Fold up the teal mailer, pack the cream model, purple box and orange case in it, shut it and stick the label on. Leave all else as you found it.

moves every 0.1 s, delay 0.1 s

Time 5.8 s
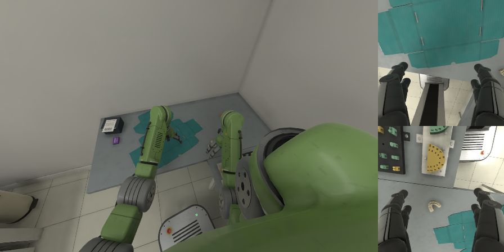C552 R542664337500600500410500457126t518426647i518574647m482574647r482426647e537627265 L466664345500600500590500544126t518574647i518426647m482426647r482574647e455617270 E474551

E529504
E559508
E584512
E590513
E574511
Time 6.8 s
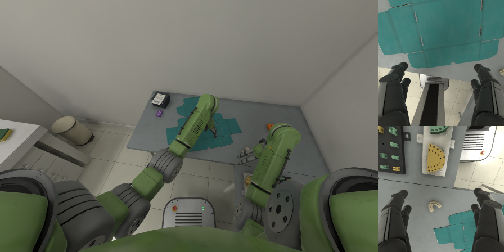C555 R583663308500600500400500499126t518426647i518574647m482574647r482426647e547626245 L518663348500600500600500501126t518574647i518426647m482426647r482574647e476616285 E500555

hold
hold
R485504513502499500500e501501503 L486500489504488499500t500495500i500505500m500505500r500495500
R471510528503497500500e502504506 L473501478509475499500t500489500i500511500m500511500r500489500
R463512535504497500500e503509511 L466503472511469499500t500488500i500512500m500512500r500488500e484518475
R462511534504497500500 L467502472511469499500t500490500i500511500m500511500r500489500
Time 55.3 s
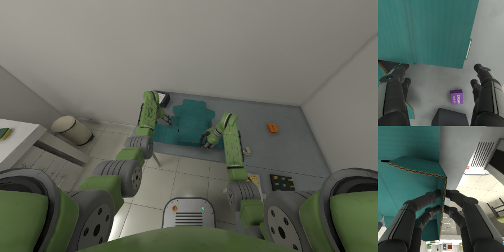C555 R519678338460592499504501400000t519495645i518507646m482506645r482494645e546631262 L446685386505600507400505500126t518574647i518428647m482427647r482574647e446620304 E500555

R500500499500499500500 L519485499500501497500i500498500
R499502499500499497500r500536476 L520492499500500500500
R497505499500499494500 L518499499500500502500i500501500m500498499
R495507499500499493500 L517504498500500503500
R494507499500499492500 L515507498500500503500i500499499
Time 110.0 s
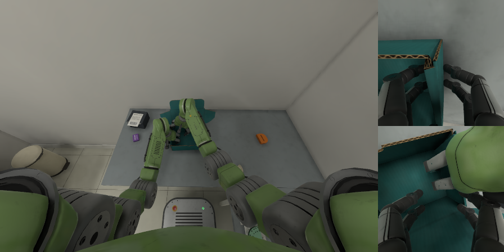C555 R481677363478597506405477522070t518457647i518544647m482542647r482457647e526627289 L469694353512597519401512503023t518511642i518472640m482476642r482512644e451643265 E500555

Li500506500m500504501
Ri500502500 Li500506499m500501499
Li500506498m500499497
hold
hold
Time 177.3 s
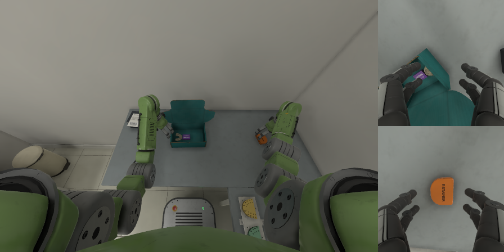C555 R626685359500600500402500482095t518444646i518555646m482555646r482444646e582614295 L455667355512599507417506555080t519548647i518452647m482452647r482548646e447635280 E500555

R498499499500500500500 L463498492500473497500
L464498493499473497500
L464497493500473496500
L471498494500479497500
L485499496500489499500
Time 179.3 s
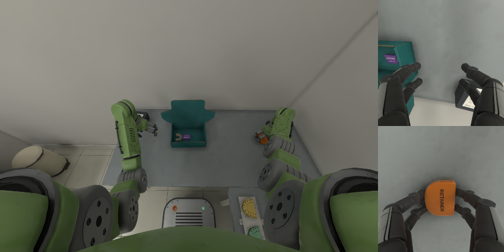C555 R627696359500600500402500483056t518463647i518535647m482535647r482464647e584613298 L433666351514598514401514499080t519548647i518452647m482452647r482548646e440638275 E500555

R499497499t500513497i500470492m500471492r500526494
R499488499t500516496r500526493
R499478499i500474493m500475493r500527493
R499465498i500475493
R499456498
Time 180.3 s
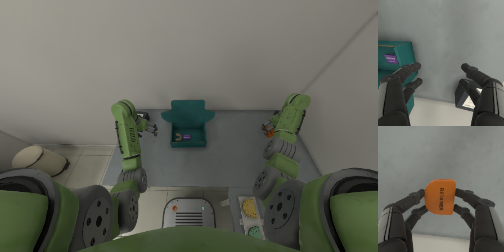C555 R627671360500600501402500483054t519463646i518533646m482531646r482466646e583611295 L433666351514598514401514499080t519548647i518452647m482452647r482548646e440638275 E500555

Rm500479494r500524493
R496498499500499500500
R474497499500492500500
R450497500500483500500
R436498500500478500500
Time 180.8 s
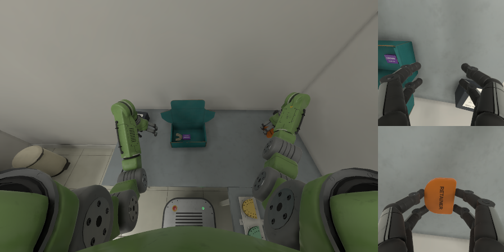C555 R623670360500600500402500478054t519463646i518533646m482530646r482467646e580612295 L433666351513598514401514499080t519548647i518452647m482452647r482548646e440638274 E500555

R433498501500477500500
R434498500499478500500
R436498500499478500500
R436498501500478501500
R436499501500477501500
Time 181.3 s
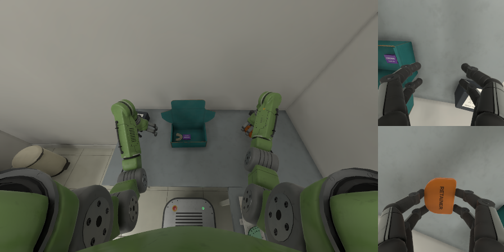C555 R590669360501600500418501442054t519463646i518533646m482530646r482467646e563619289 L433666351514598514401514499080t519548647i518452647m482452647r482548646e441638275 E500555

R436498500500477501500
R436498500499478501500e476499496
R436498501500478501500e477497498
R437498501500478501500e477496500 Le499502503
R437498500500478500500
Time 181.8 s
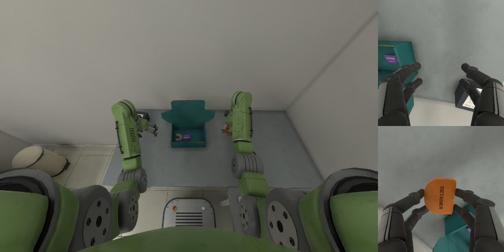C555 R557669361500600500448500414054t519463646i518533646m482530646r482467646e550621285 L433666351514598514401514499080t519548647i518452647m482452647r482548646e441638275 E500555

R437498501500478500500
R437497501500478501500
R439499500500479501500
R443505500500480501500
R450514500500482501500
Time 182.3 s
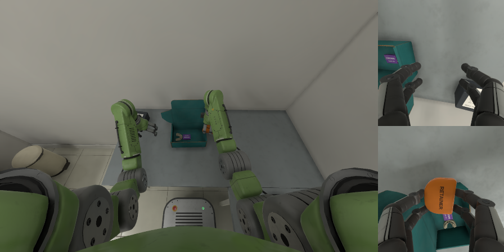C555 R524668362501600500486500401054t519463646i518533646m482530646r482467646e538618287 L433666351514598514401514499080t519548647i518452647m482452647r482548646e441638275 E500555

R470529500500489501500
R489542500
R500545499
R503541499
R503532499
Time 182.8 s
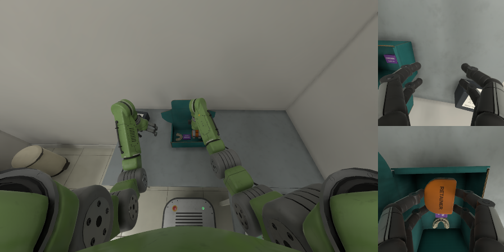C555 R509684362501600499503499400054t519463646i518533646m482530646r482467646e532622289 L434666351514598514401514499080t519548647i518452647m482452647r482548646e441638275 E500555

R502523499
R502512499
hold
hold
Ri501475493m501479495r501524494
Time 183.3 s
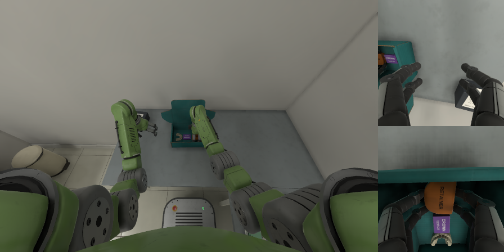C555 R509695362500600500503500400054t519463646i518533646m482530646r482467646e533625288 L433666351514598514401514499080t519548647i518452647m482452647r482548646e441638275 E500555

Ri501475493m501479495r501524494
Ri501474493m501479495r501524494
R502500499i501475493m501479494r501524493 L501499499
Ri501475493m501479494r501524493 L502499499
R502500499i501474493m501479494r501524493
Ri501474492m501479494r501524493
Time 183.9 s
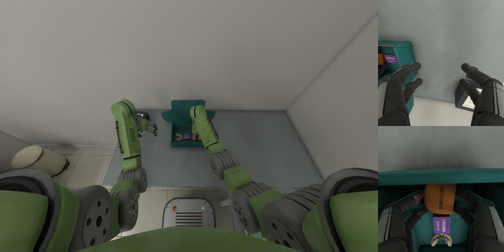C555 R510695362500600500503500400054t519463646i518533646m482530646r482467646e533625288 L434666351514598514401514499080t519548647i518452647m482452647r482548646e441638275 E500555

Ri501474493m501479494r501524493
Ri501475493m501479494r501524493
Rt499509499i501487498m501489498r501513498
Rt500499500i500499500m500499500r500500501
Ri500501500m500501500r500499500
Rt500498500i500501500m500501500r500499500
Rt500498500i500502500m500502500r500499500
Rt500498500i500502500m500502500r500498500
Rt500492500i500511500m500513500r500489500
Rt500491500i500512500m500515500r500486500
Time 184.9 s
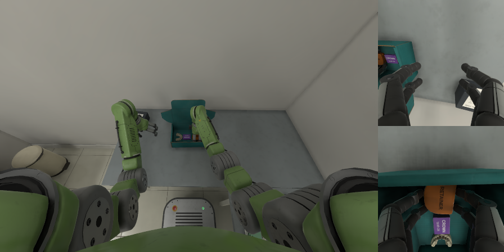C555 R510695362500600500503500400061t519459646i518536647m482533646r482464647e533625288 L434666351514598514401514499080t519548647i518452647m482452647r482548646e441638275 E500555

Rt500494500r500489500
Rr500495500
Rt499500500
hold
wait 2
R500488499 L505499500501506500500
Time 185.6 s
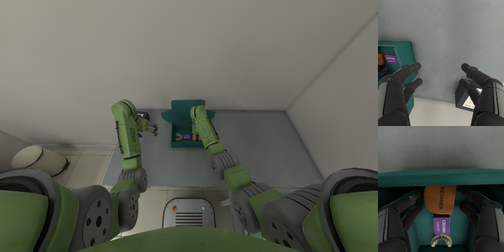C555 R510695362500600500503500400080t518452646i518548647m482548646r482452647e533625288 L434666351514598514401514499080t519548647i518452647m482452647r482548646e441638275 E500555

R500467499 L513500501503518501500
R501452499 L518502502504527501500
R501447499 L520502503505530501500
R509447499501500500500 L521502504505530501500
R522448499503500500500 L521502504505530501500
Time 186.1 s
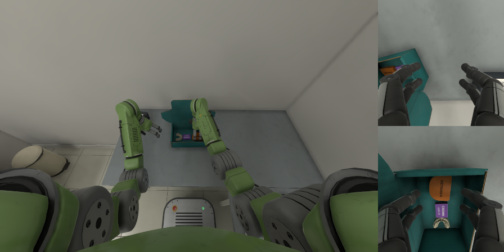C555 R510678362500600501503501400080t518452646i518548647m482548646r482452647e533622288 L440667353517597514406512532080t519548647i518452647m482452647r482548646e442638275 E500555

R535451498504500500500 L521502503505530501500
R544453497505500500500 L520501503505529501500
R550455498506500500500 L521501503505530501500
R552457500506500500500 L520502504505530501500
R551465510506500500500 L520502504505530501500
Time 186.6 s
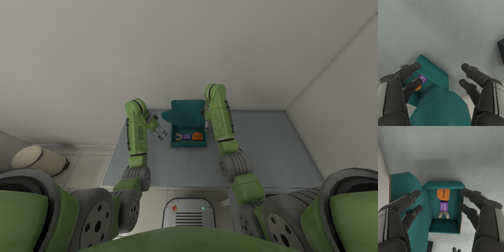C555 R528653362499600510503510401080t518452646i518548647m482548646r482452647e540615284 L451668355522597511437505578080t519548647i518452647m482452647r482548646e444637277 E500555

R550478525506500499500 L520502504505529501500
R546492539506500499500 L520502504505529501500
R541504548506500499500e516492532 L519503505505529501500
R529508541505500500500 L516502503504523500500
R514504521 L508500500502512500500
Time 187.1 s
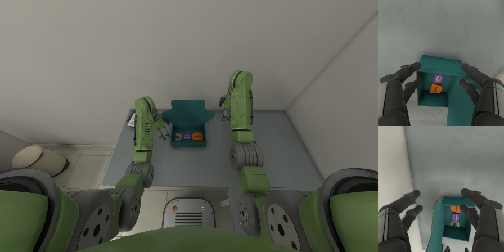C555 R552644377499598520503520402080t518452646i518548647m482548646r482452647e549610293 L461670358525597507487497599080t519548647i518452647m482452647r482548646e447635281 E500555

hold
hold
hold
hold
hold
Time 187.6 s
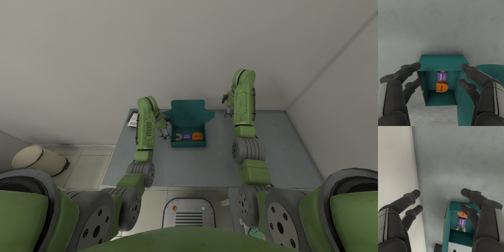C555 R556645383499597523503523403080t518452646i518548647m482548646r482452647e551609296 L464670358526596506497495600080t519548647i518452647m482452647r482548646e448635282 E500555

R499501500 L499501501
R498501500
hold
hold
hold
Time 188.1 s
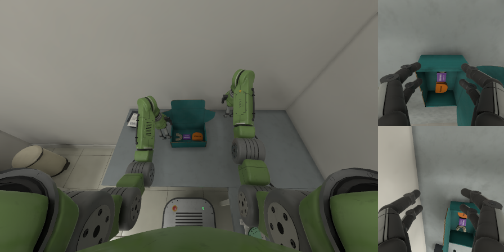C556 R555646383499597522503522403080t518452646i518548647m482548646r482452647e550609295 L463670358526596505497495600080t519548647i518452647m482452647r482548646e447635281 E500555

R480499500t500498500i500503500m500503500r500498500 L500504499
R460499502t500492500i500509500m500508500r500492500 L500508499
R450499503t500487500i500514500m500514500r500487500 L500511499
R451500504t500486501i500517500m500517500r500483500 L499510499
R451500504t500482500i500518500m500518500r500482499 L499509499
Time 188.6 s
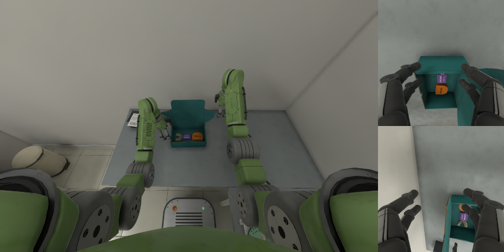C555 R539646384499597522503522403100t518442647i518558647m482558647r482443647e542609297 L463674358526597505497495600080t519548647i518452647m482452647r482548646e448636280 E500555

R451499503t500488501i500513500m500513500r500486500 L500508499
R452499502t500493500 L500507499
R452500502t500496499i500502500r500497500 L500505499
R452500503t500499499 L500507498
R455500503 L500509498
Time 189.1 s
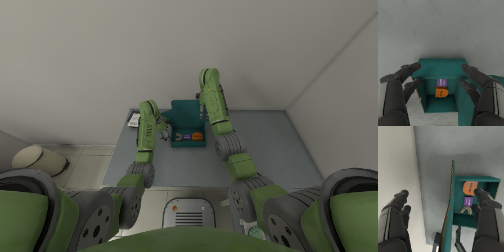C555 R516646386500597522503522403126t518427647i518574647m482574647r482426647e533607300 L463677359526596505497496600080t519548647i518452647m482452646r482548646e448636281 E500555

R471503495
R490505486 Lm500500502
R501506480
R503506479
R501507480 Lm500501503
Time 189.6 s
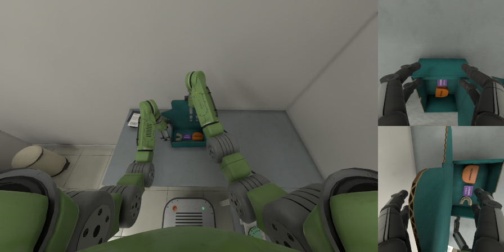C555 R504648382499597523503523403126t518426646i518574647m482574647r482426647e528609298 L463677359527596504497497600080t519548647i518452647m482451645r482548646e448636282 E500555

R501508481500500500500
R500511483503500500500 Lm500500503
R500514486506500500500 L500508498m500500503
R500516491510500500500
R501512496514500500500
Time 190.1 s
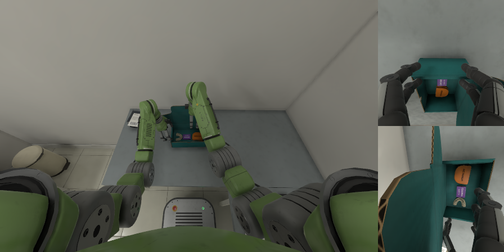C555 R504653374499596527503527404126t518426646i518574647m482574647r482426647e530617288 L463677359527596504497497600079t519547647i518452647m482452646r482548646e448636282 E500555

R501511499516500500500
R501512502516500500500
R500513505516500500500 L500509499
R501514507516500500500
R501515508517500500500 Lm500498502
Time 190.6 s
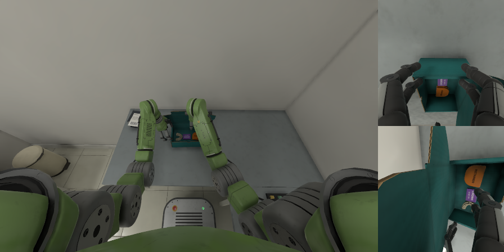C555 R504654375499585553502553415126t518426646i518574647m482574647r482426647e533628276 L463677360527596504497497600080t519547647i518452647m482454647r482548647e447636284 E500555

R500512509517500500500 Lm500498502
R500509509517500501500 Lm500498502
R500507509518500501500
R500506509518500500500r500501500 Lm500499501
R500506509516499500500
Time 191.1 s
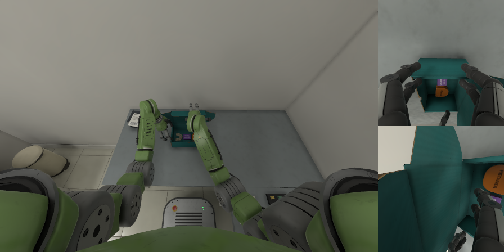C555 R504657379498563578501578437126t518426646i518574647m482574647r482426647e538637263 L463677360527596504497497600080t519548647i518452647m482452647r482548647e447636283 E500555

R500505506511499500500
hold
hold
hold
R506492501488501499500
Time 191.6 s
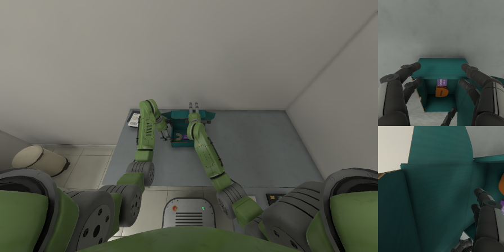C555 R504658381497553585502585447126t518426646i518574647m482574647r482427647e539639260 L463677360527596504497497600080t519548647i518452647m482452647r482548647e447636283 E500555

R512482501475501499500t501499501r500499500
R520478501469500499500t501499500r500499499
R527482499468499500500 L500507498
R537485498470499500500t500501500r500500499 L499497497
R546488498473500500500r500500501 L495485497503500501500
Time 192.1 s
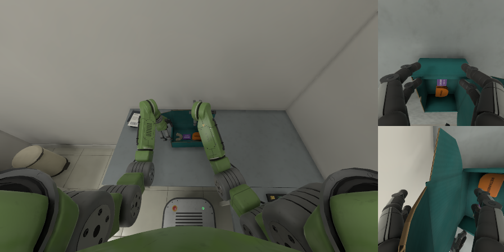C555 R512652380499581558502558419126t519425647i518574647m482574647r482426646e536629275 L463677359527596504497497600080t519548647i518452647m482451646r482548647e448636283 E500555

R552492497480500500500r500500501 L482476499502500498500
R553495496487500500500 L468475500500500495500m500501499
R551501497489499504500 L459478501498500493500
R546506501488499508500 L458480505497500493500m500501499
R533514505487498514500 L467483519499500494500
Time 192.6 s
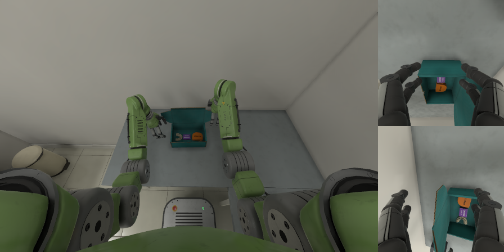C555 R537649377496596529503529404126t519426647i518574647m482574647r482426647e544618288 L452667359532595504497497600080t519548647i518452647m482452647r482548647e442633284 E500555

R520519509487497519500 L481486534500501495500
R515521510487496523500 L492488543502500497500
R513519509488497522500 L499490542503500498500
R508511504493498514500 L502493526
L502496508
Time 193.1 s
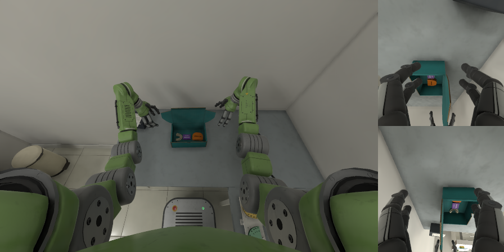C556 R548659381463593504503505400126t519426647i518574647m482574647r482426647e557609302 L442660375541591503497498600080t519548647i518452647m482452647r482548646e434621299 E500555

hold
R499498496
L500499498
hold
hold
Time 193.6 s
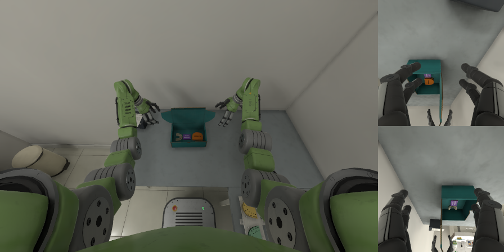C555 R548659381459591502503504400126t519426647i518574647m482574647r482426647e559608304 L443659378541591505497496600080t519548647i518452647m482452647r482548646e434620302 E500555

R501501500 L502501499
L501500498
hold
hold
R495499498500501500500t500505500i500494500m500495500r500506500 L505499499t500495500i500505500m500505500r500494500
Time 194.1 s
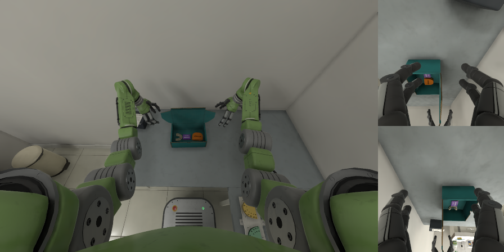C556 R548660381459591502503504400126t519426647i518574647m482574647r482426647e559608304 L443660378540591505497496600080t519548647i518452647m482452647r482548646e434620301 E500555

R490499498500502500500t500511500i500489500m500489500r500511500 L510499500t500490500i500511500m500511500r500489500
R487499498500502500500t500511500i500489500m500489500r500511500 L512499499500499500500t500489500i500511500m500512500r500488500
R487499498500502500500t500509499i500490499m500490499r500510499 L512499499t500489500i500512500m500512500r500488500
R487499498t500506499i500489499m500490499r500510499 L513499499t500489500i500512500m500512500r500488500
R487499498500502500500t500506500i500489500m500489500r500510500 L513499499t500488500i500512500m500512500r500488500
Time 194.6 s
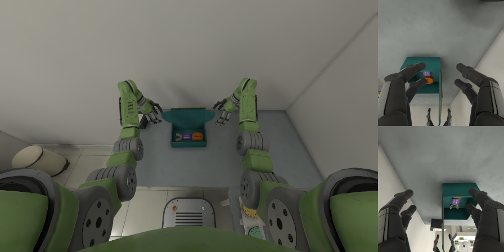C556 R544660381459591503500504400107t519438647i518561647m482561647r482439647e556610302 L447660378540591505496496600057t519536647i518463647m482463647r482536647e436620301 E500555

R487499498t500506500i500488500m500488500r500511500 L512499499t500488500i500513500m500513500r500488500
R488499498500502500500t500507500i500487500m500487500r500512500 L512499499m500509500
R488499498t500508500i500488500m500488500r500511500 L512499499500499500500t500495499i500508498m500508498r500492498
R487499498500502501500t500508500i500488500m500488500r500511500 L512499499t500498500i500502500m500502500r500498500
R487500498t500508500i500488500m500488500r500512500 L512499499i500503499m500503499r500498499
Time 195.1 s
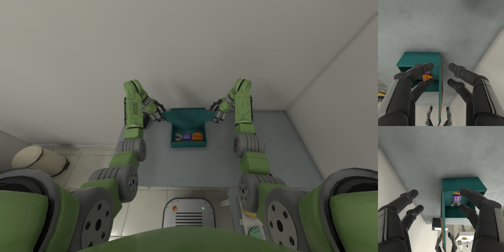C556 R537659381460591504497504400079t519449646i518543647m482544647r482455647e553612301 L454660378540591505496496600026t519521646i518479647m482479647r482521646e439621301 E500555

R488500498499502500500t500508500i500488500m500488500r500512500 L511499499t500493498i500511497m500511497r500490497
R492499498t500509500i500488500m500488500r500512500 L507499499t500499500i500502500m500502500r500499500
Rt500510500i500488500m500488500r500512500 Lt500497499i500503499m500503499r500497500
Rt500512500i500488500m500488500r500513500 Lt500492498i500509497m500509497r500491498
Rt500512500i500495500m500495500r500506500 Lt500499500i500501500m500501500r500500501
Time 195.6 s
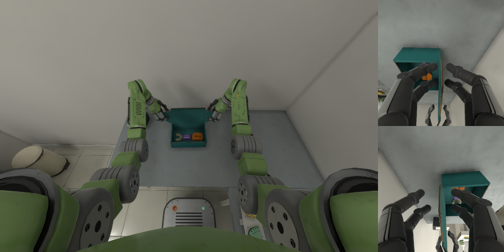C556 R532660380460591504495503400048t519462647i518526647m482527647r482472647e551613301 L458659379540591505495497600017t519517646i518485645m482485645r482516645e441622301 E500555

Rt500512500i500495500m500495500r500506500 Lt500503502i500496502m500495502r500503502
Rt500512500 Lt500506502m500492503
R500498498t500502499i500494498m500494498r500507498 L499499498r500504501
Rt500506498i500487496m500487496r500514496 L499498498
R500498498t500503500i500500501m500500501r500501500
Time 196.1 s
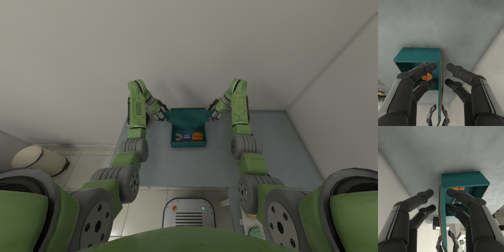C556 R532659380460591504495503400023t519479646i518518646m482518646r482482647e551613301 L458659378540591505495497600019t519518647i518483646m482483646r482517647e441622301 E500555

Rt500507499i500495499m500495499r500505499 Li500499500
Rt500499501i500506502m500506502r500493502
Rt500500501
R500499498501501500500t500502501i500498501m500498501r500502501 L500499498499498500500t500495500i500505500m500505500r500495500
R500499497501504500500i500496501m500496501r500504501 L500499496499495499500i500505500
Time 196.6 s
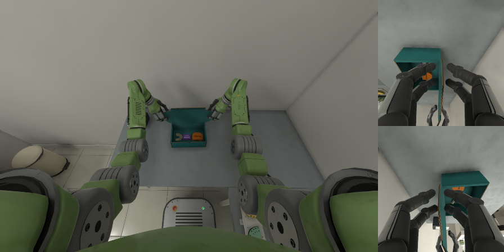C556 R532659380460591505495503400018t519482646i518516646m482516646r482484646e551613300 L458659378540591505495497600020t519518646i518482647m482482647r482518647e441622301 E500555

R500499496500506500500t500505500r500505500 L500499495500494499500t500495500i500505500m500505500r500495500
R500499496500507501500t500505500i500495500m500495500r500505500e500502496 L500499495501493500500t500495500i500505500m500505500r500495500
R500499495500507501500t500505500i500494500m500494500r500506500e500502495 L501499496500493500500t500495500i500505500m500505500r500495500
R500499496500507500500t500503500i500494500m500494500e499503494 L501499496500493500500t500495500i500505500m500505500r500495500
R499500494500510500500t500499500i500495500m500499500r500506500 L501500494500489500500t500497500i500505500m500505500r500495500
